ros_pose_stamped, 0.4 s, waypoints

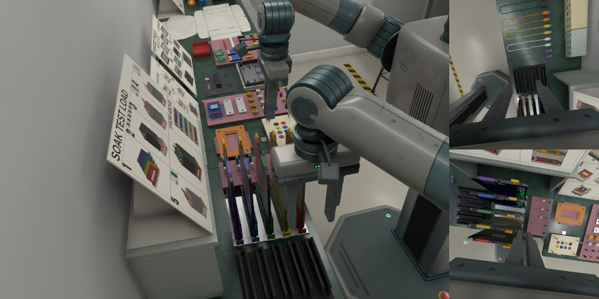R 504 -64 316, 8 -1 -100, -6 -100 0, 11. L 542 325 355, 0 0 -100, 100 -6 0, 60. Camera 720 712 893, -8 -75 -65, -97 20 -11
right_pose: {position: {x: 0.5042, y: -0.0639, z: 0.3165}, orientation: {x: 0.999, y: -0.030, z: 0.041, w: 0.003}}
right_gripper: {position: 0.0105}
left_pose: {position: {x: 0.5420, y: 0.3248, z: 0.3550}, orientation: {x: -0.727, y: -0.687, z: 0.000, w: 0.000}}
left_gripper: {position: 0.0604}

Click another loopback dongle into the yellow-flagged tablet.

right_pose: {position: {x: 0.5103, y: 0.0608, z: 0.3155}, orientation: {x: 0.999, y: -0.030, z: 0.042, w: 0.001}}
right_gripper: {position: 0.0000}
left_pose: {position: {x: 0.5425, y: 0.3257, z: 0.3544}, orientation: {x: -0.727, y: -0.687, z: 0.001, w: 0.000}}
